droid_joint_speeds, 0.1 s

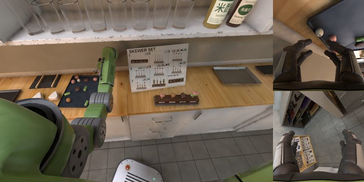R joints 47 -20 59 80 87 126 -10, 214 -615 101, -44 -61 -66, -1 74 -68, 126, tips 18 -74 147, 18 74 147, -18 74 147, -18 -74 147. L joints 18 31 26 52 115 109 111, 629 512 65, 11 56 -82, -98 19 0, 36, tips 18 26 147, 18 -26 146, -18 -26 147, -18 26 147. Torso joints 678. Base. Head 19 52. Camera 104 25 667, 58 20 -79, 33 -94 0

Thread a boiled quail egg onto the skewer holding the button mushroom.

[0.00, 0.00, 0.00, 0.00, 0.00, 0.00, 0.00, 0.00, 0.000, 0.000, 0.000, 0.000, 0.000, 0.000, 0.000, 0.000, 0.000, 0.000, 0.000, 0.000, 0.18, -0.48, 0.21, 0.48, 0.72, -0.42, -0.95, 0.72, 0.000, 0.000, 0.000, 0.000, 0.000, 0.000, 0.000, 0.000, 0.000, 0.000, 0.000, 0.000, 0.000, 0.000, 0.000, 0.00, 0.00, 0.00]
